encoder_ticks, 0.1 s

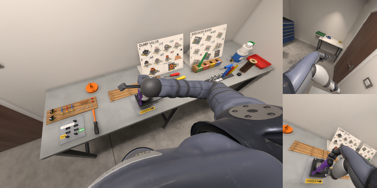R joints 38 41 -60 137 12 -107 85, 433 -152 1129, 11 3 -99, 94 -32 10, 20, tips 14 29 124, 23 65 125, 6 63 125, -11 43 56, -22 42 51. L joints -2 139 22 138 -97 103 14, 399 406 1462, 74 40 -54, 48 -88 0, 96, tips 15 12 123, 21 -106 124, 4 -106 125, -13 -107 122, -28 -104 102. Torso joints 917. Base. Head -22 57. Camera 116 -24 1614, 50 -21 -84, -38 -93 0
2482,2517,1361,3606,2189,831,3016,20,14,29,124,23,65,125,6,63,125,-11,43,56,-22,42,51,2031,3628,2302,3620,946,3217,2206,96,15,12,123,21,-106,124,4,-106,125,-13,-107,122,-28,-104,102,917,0,0,2048,1794,2700

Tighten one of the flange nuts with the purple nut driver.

2482,2489,1355,3591,2168,785,3039,6,18,55,114,21,48,119,6,53,121,-10,43,57,-22,42,51,2028,3628,2302,3618,945,3215,2206,96,15,12,123,21,-106,124,4,-106,125,-13,-107,122,-28,-104,102,917,0,0,2048,1795,2699
